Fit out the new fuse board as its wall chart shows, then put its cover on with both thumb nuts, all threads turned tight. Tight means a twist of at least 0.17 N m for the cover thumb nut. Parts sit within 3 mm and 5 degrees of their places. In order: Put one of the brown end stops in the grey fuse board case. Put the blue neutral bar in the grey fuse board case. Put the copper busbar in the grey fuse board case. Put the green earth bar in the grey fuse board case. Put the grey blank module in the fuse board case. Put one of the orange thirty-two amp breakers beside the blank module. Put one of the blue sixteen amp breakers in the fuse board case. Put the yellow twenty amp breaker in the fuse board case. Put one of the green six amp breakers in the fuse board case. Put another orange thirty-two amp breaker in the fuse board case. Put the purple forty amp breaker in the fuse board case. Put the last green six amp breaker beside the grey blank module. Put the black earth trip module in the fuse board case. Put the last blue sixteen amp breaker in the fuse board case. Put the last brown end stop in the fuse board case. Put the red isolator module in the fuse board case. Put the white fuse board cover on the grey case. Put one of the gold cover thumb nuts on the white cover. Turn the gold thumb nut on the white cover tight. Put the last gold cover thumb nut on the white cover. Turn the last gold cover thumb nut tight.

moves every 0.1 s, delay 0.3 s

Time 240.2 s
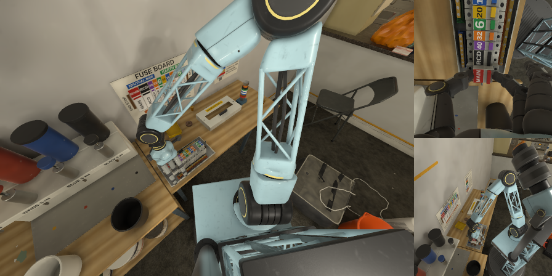C556 R452665318501600497566497425037t500469675i530595676m500529677r470595676e535516328

R499509500
hold
R501501500
R501502500
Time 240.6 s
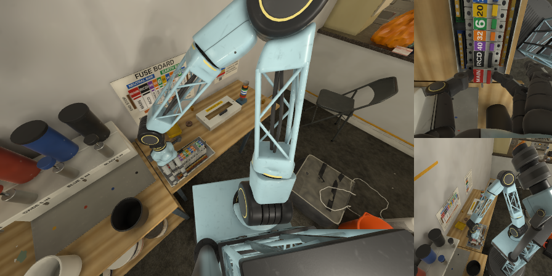C556 R452668318502600497566497425037t500469675i530595676m500530677r470595676e533517329

R501502499
R501503499
R501507499
R501511500
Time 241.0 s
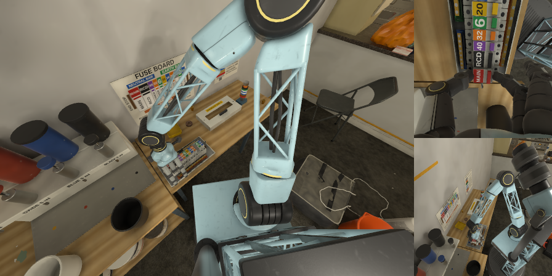C556 R452668317501600497566497425037t500469675i530595676m500530677r470595676e532517330

R501513500
R501514499
R502513499
hold
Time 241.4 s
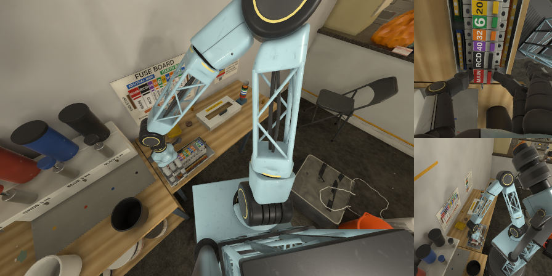C556 R452670318501600497566497425037t500469674i530595676m500530677r470595676e531517330

R502512499
hold
R502511499
R501506499500500500500
R501502499501500501500
R501499499
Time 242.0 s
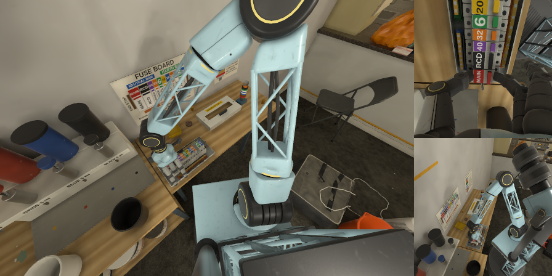C556 R452670318501600498566498425037t500470674i530595676m500530676r470595676e530518331

R500498500501500501500
R500497500m500445470
hold
hold
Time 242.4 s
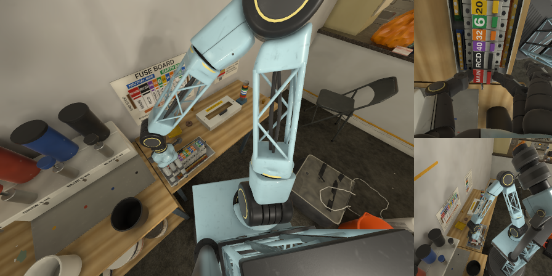C556 R452669317500600498566499425037t500469675i530595676m500529677r470595676e531517329

R500498500t500529489m500457480
R500498500501499500500t500510498m500484496
Rt500499500m500499500
R500498500500500501500m500501500
R500499500500501501500t500500499
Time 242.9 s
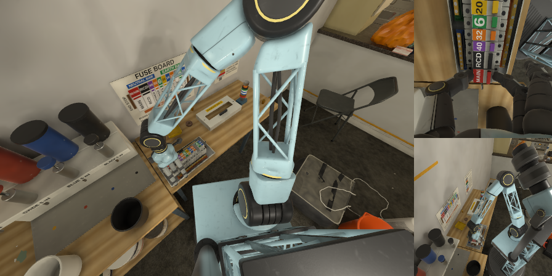C556 R452669317500600499566499425038t500468675i530595676m500530677r470595676e532517329

R500498500t500500499
R500493500t500498500m500501500
R502485503500502500500t500493500i500510495m500506500r500510495
R509478514500511500500t500489501i500517491m500512500r500516491
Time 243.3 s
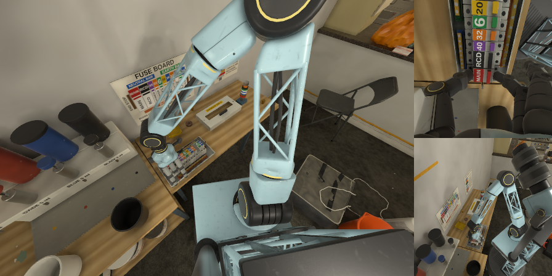C556 R452669317500600499566499425043t500466675i530595676m500532678r470595676e532516328

R516476526501521501500t500487501i500517490m500513500r500517490
R523481537501530501500t500487501i500515490m500512501r500515490
R527489543501535500500t500487500i500512491m500511500r500511492
R528496547502537500500t500487500i500511491m500511500r500509494
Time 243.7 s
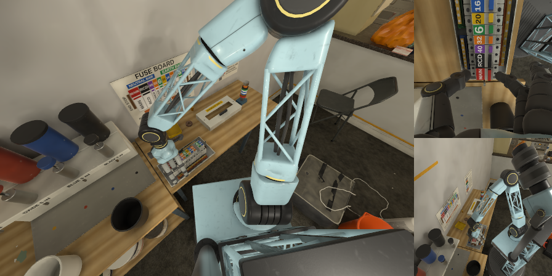C556 R454662321499600499558500418057t500459675i530607670m500540678r470606670e537514324

R528499547502538500500t500487500m500512500r500506495
R529499546502538499500t500487500i500504496m500512500r500505496
R529500547502538499500t500487500i500502498m500512500
R528500547502538499500t500487500m500511500
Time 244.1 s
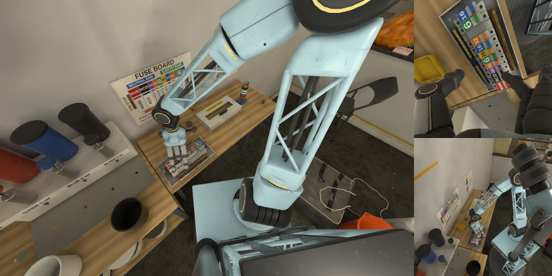C557 R465658339498600502511502401086t500445676i530622660m500554678r470621660e544508313

R528500546502538499500t500487500m500511500r500505496
R528500547502537498500t500486500m500511500
R528501547502537497500t500488500m500512500r500503497
R528501547502537497500t500489500m500511500
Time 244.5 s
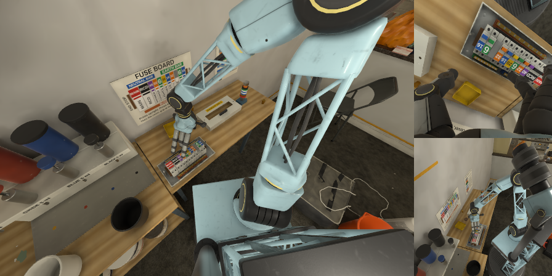C556 R476658359500600504457503410115t500430676i530624657m500568678r470621660e546508311

R529500547502538498500
R528500547502538498500
R528500547501537498500
R528501548501537497500
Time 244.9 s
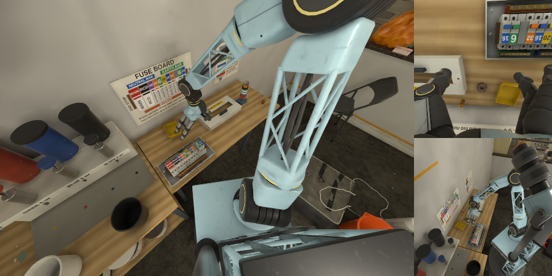C556 R488658378505600504417506445144t500416676i530624657m500583678r470625657e546510316

R528500548500538497500
R528500547500538498500
R528501547500537498500
R529503547500537498500
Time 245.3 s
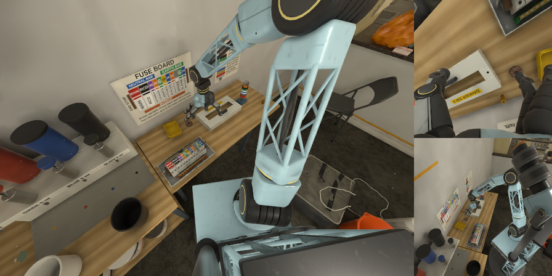C556 R500658398509600500400509497148t500413676i530624657m500584678r470625657e546514325

R528506547500536498500
R525514542500533498500
R521520534500527499500
R512521520500516499500
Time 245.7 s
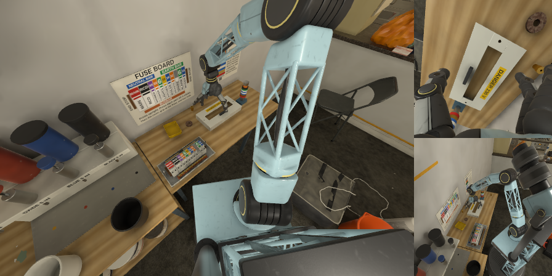C556 R512658418510599494414512549148t500413676i530624657m500584678r470625657e546520337

R505517508e503511513
R500510501501501500500
R500505500
hold
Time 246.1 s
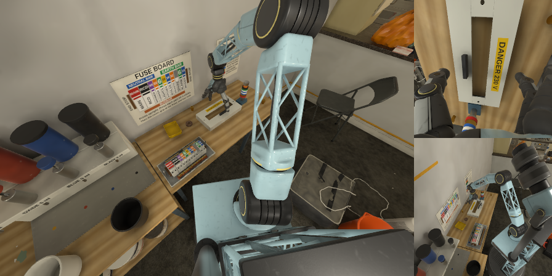C557 R519666429509599490435514575148t500413676i530624657m500584678r470625656e546529348

R499500499500499500500
hold
hold
R500507499t500502500m500499500
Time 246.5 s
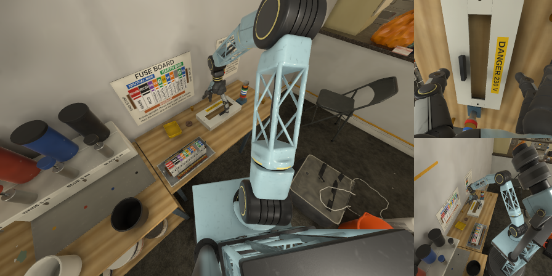C556 R519668430509599490435513575148t500413676i530624657m500584678r470625656e547531350

R499514499t500505500m500496500
R499517499
R499515500t500504500m500496500
R500510499m500496500
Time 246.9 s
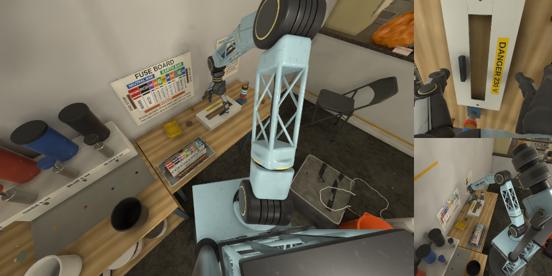C556 R519670429509599490435513575146t500414676i530624657m500584678r470625656e547531350

R500505500t500502500m500496500
Rt500502499m500496499
Rt500503499m500496499
Rt500503500m500496500
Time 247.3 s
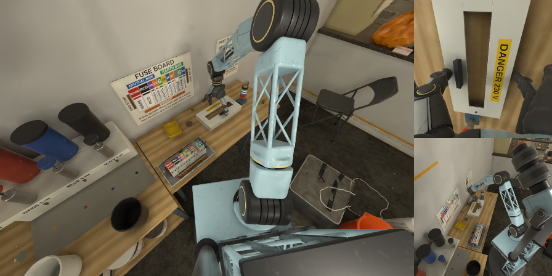C557 R518675429509599490435513574135t500419676i530624657m500578679r470625656e546533353

Rt500503500m500495500
Rt500503500m500494500
Rt500504500m500499500
Rt500504500m500501500
Rt500507501i500499501m500486501r500498502
